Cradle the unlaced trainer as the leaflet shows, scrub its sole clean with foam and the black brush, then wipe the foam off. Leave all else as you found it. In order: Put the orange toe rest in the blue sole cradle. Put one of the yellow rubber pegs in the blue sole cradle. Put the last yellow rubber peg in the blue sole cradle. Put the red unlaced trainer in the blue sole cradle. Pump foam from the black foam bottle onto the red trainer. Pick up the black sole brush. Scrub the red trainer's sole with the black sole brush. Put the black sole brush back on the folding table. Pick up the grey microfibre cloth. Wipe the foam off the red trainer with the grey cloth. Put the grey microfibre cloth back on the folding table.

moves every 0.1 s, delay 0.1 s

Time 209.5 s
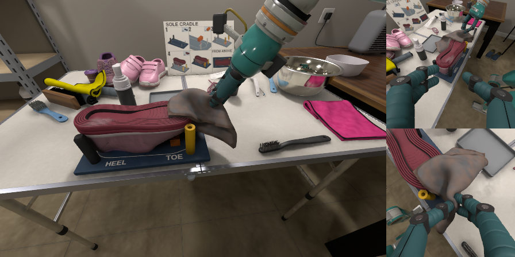C541 R510539315459588522547500588000t500499645i512511650m488517643e603497275 L415504282569557544553502415040t500529646i512472647m488472646e367496186 E494541

R470478494
R460485491
R455492489
R454497489
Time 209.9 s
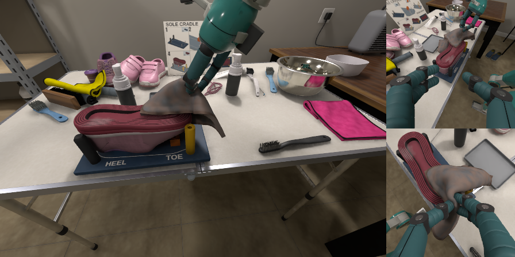C541 R495530312459588522547500588000t500499645i512511650m488516643e593496283 L415504282569557544553502415040t500529646i512472647m488472646e367496186 E494541

R457501490
R462504492
R466507493
R469509494
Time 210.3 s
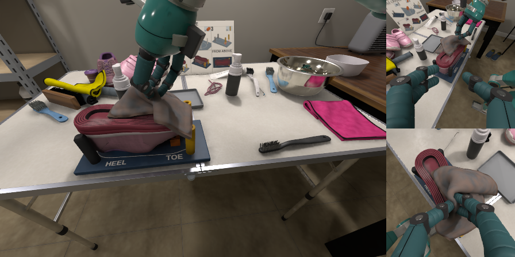C541 R477531308459589522547500588000t500499645i512511650m488516643e575498289 L415504282569557544553502415040t500529646i512472647m488472646e367496186 E494541

R471510495
R472510495e474508498
R477509496
R484506497
